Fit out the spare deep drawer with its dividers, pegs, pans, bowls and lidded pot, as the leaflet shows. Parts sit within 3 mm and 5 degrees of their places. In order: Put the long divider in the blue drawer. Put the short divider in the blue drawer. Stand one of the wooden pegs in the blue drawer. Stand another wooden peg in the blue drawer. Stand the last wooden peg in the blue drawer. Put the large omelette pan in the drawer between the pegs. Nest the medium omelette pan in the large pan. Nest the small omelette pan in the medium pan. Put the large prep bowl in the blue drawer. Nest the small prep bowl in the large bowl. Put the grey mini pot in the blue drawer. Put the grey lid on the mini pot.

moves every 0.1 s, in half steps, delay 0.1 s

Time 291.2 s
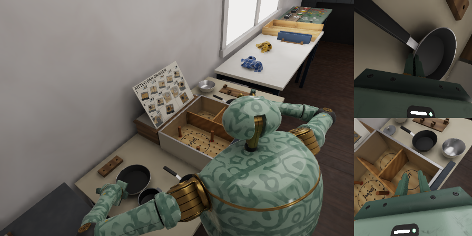C539 R585707514486568572598500519025e658672446 L410749411497584554537451579003e421668319

L500386500
L500386500
L500386502
L502390502
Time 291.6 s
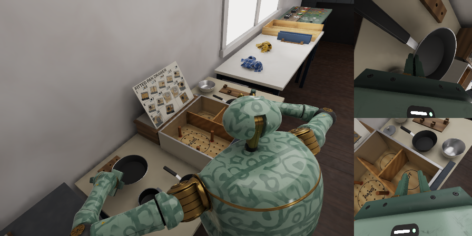C539 R585707514486568572598500519025e659672446 L410726411497585553537451579003e422659313

L502410502
L502438500
L500466500
hold
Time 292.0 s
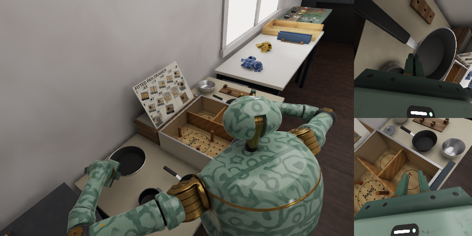C539 R585707514486568572598500519025e659672446 L411712411497584554537451579003e423655311

hold
hold
L502496500 B501498501
B502492503
B505482506
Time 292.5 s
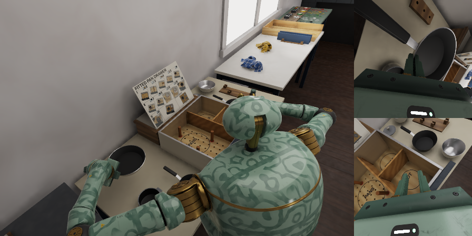C539 R584706515486568572598500519025e659672447 L411712411497584554537451579003e424655311

B508472509
B510464513
B513456516
B515449518
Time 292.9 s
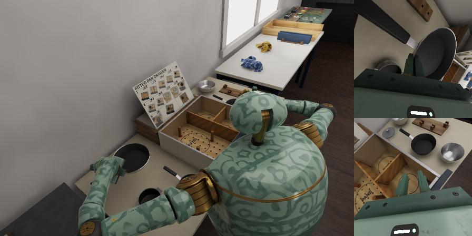C539 R589707524484568571598500522025e667672461 L419712416496584554534451580003e436655317

B517443520
B518439521
L502496500504500501500 B519436522
B520434523
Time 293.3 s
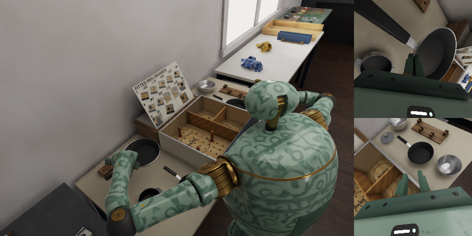C539 R596707541480568570596500527025e676672479 L432712424493584553530451582003e452655324

B520434524
B520434523
B519437522
B518440521
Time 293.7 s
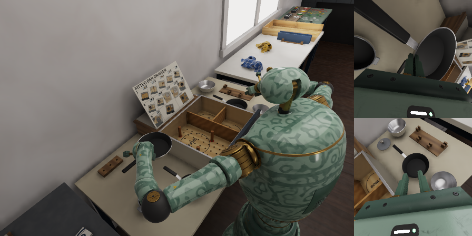C539 R604707563475568569594500534025e688672507 L448712435489584553525450583003e476655337

B516445520
B514451517
B512458515
B510466512
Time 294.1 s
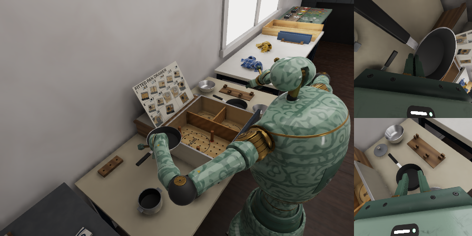C539 R610707585471568567592500540025e698672536 L463712446485584552519451585003e498655352

B507474509
B504484505
L501496496504500499500 B502493502
B501495502
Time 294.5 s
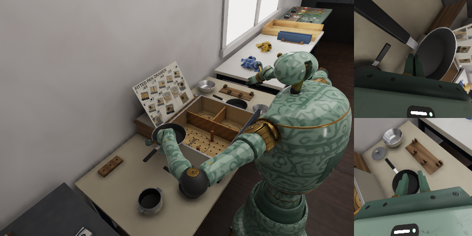C539 R612707593469569566591500542025e701672544 L468712451484584552517450585003e504655356

B500489504
B501480507
B501471509
B502464512
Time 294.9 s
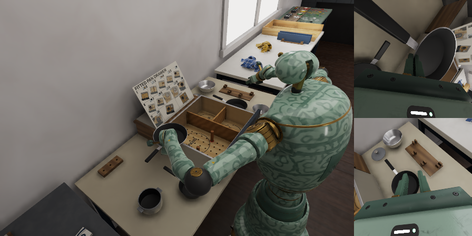C539 R614706596469568566590500543025e704672550 L472712452484584552516450585003e511655359

B502457515
B502451517
B502446518
B503442520
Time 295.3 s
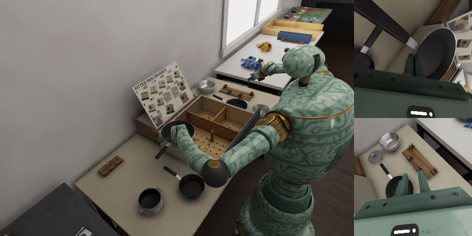C539 R620707608466568564588500547025e713672568 L485713458482584552512450586003e529655367

B503439521
B503436522
B503436522
B504436522
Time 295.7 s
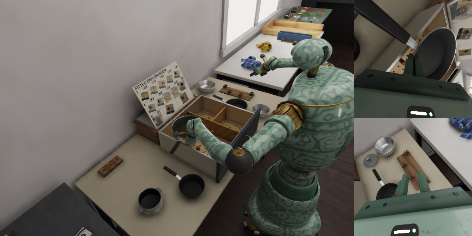C539 R627707623462568562586500552025e720672585 L500713466479584550507450586003e547655376

B503438521
B503440520
B503444519
B503449517
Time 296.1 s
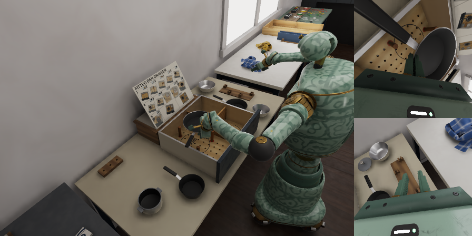C539 R635707644458568559582500558025e731672614 L519712478475584549501450587003e574655392

B502455515
B501462513
B501469511
B501477508
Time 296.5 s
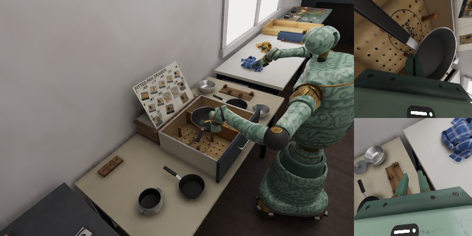C539 R639707656455568557579500561025e736672630 L530712485473584547497450587003e588655402

B501485505
hold
hold
hold
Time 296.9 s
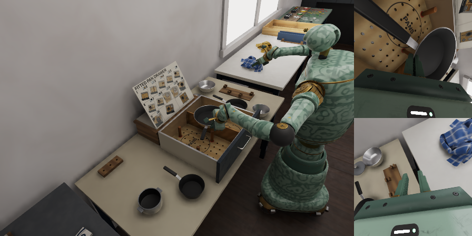C539 R640707660454568557578500562025e737672634 L534712488472584547496450587003e591655404

hold
L502494502
hold
hold
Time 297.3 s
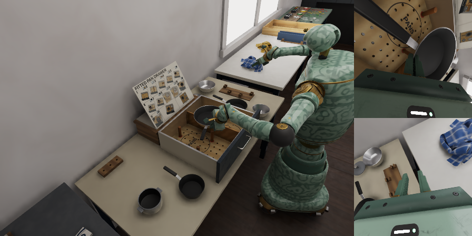C539 R640707660454568557578500562025e737672633 L533712488472584547496450587003e591655404

hold
hold
L500496500502492500500
L498496500502484500500
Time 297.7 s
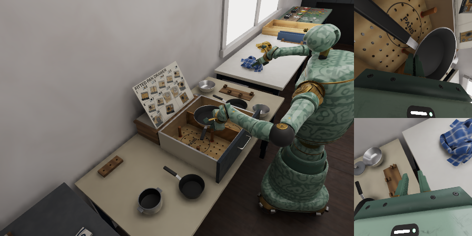C539 R639707660454568557578500562025e737672633 L533712488471584546494450586003e591655404

L500496502502476500500
L500496502502470498500
L497496504502466498500
L497496504502466498500
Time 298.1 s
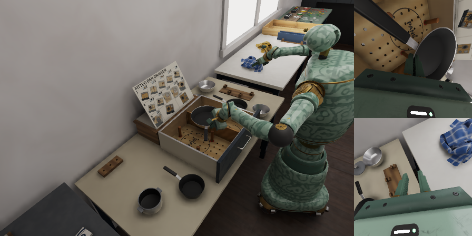C539 R639707660454568557578500562025e737672633 L532713488463584538474451583003e590656405

L497496506502466500500
L497494506502466500500
L497494507502466500500
L495494507502466500500
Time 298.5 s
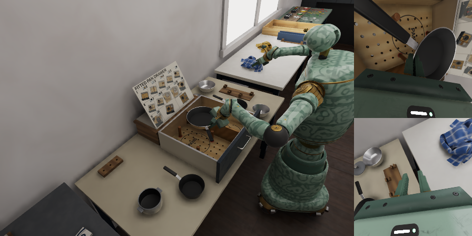C539 R639707660454568557578500562025e737672633 L531713489455585528456452575003e588659407

L495496505504466501500
L497496506504466501500
L499500508502466500500
L499508508502466498500
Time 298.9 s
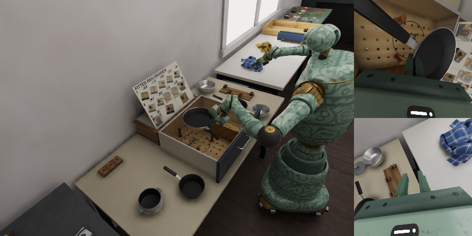C539 R639707660454568557578500562025e737672633 L530713490450585514435452558003e582666414

L499518508502466498500
L497528506502464500500
L499536506502466500500
L499546506500466500500
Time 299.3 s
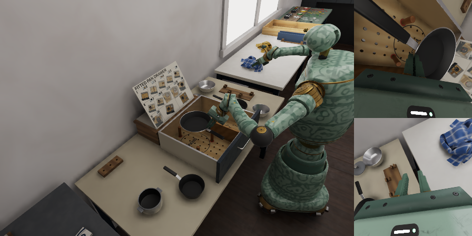C539 R639707660455568557578500562025e737672633 L529720491450586500420453539003e578672422

L501558506500472500500
L501566504502482502500
L502558502502492502500
L502542500
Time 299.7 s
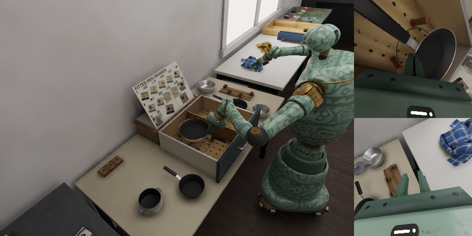C539 R639707660455568557578500562025e737672633 L529733492451587493415454526003e577680427

L502520500
hold
L502496498
hold
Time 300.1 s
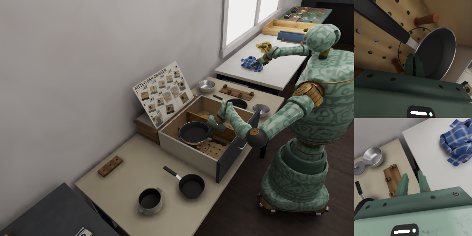C539 R639707660454568557578500562025e737672633 L529736492451587493415454526003e578681427

L500496498499498504500
hold
L500502500499500504500
L499514496497500507500
